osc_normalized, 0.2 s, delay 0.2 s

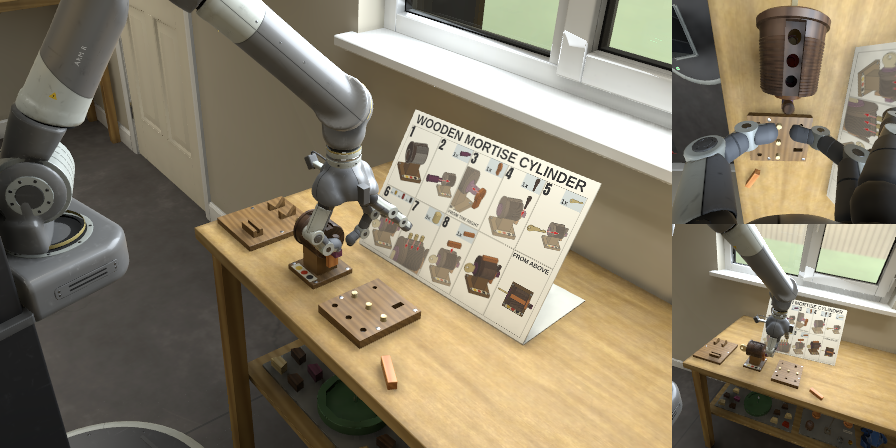R 443 -331 906, 3 1 -100, 97 -22 2, 13, tips 0 -20 158, 30 124 157, 0 17 160, -30 124 157. Camera -364 -1014 1597, 64 56 -52, 66 -75 0

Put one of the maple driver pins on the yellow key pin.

[-0.021, -0.077, -0.109, -0.008, 0.020, -0.001, 0.82, 0.000, 0.000, 0.000, 0.000, 0.000, 0.000, 0.000, 0.000, 0.000, 0.000, 0.000, 0.000]
